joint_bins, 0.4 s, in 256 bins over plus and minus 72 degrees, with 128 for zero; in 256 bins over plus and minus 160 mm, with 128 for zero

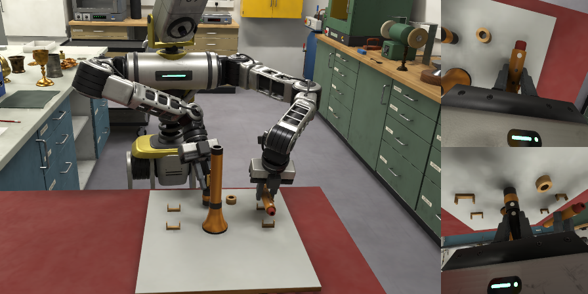R joints 101 5 -114 113 49 -71 108, 420 63 88, 61 17 -77, -25 97 1, 20. L joints 85 34 -92 71 -79 100 -150, 475 213 71, -35 -2 -94, 11 99 -6, 25. Torso joints 469. Camera 1434 -118 643, -90 19 -39, 19 98 3

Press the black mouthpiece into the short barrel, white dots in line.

134 130 134 130 136 127 124 0 128 128 128 128 128 128 128 0 128
